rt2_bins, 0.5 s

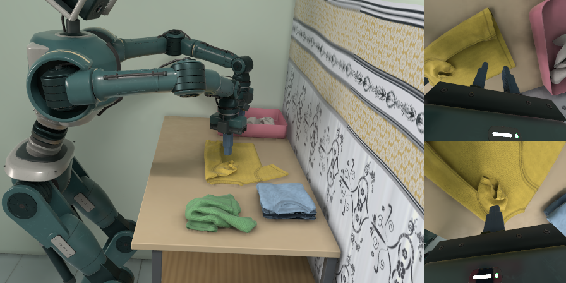R 503 22 77, 6 -1 -100, 85 -52 5, 0. L 555 232 111, 0 0 -100, 67 74 0, 32. Base. Camera 337 -1340 646, 8 93 -37, 100 -6 6

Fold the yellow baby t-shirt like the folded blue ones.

0 117 128 98 129 136 126 255 141 129 116 127 127 85 181 128 128 128
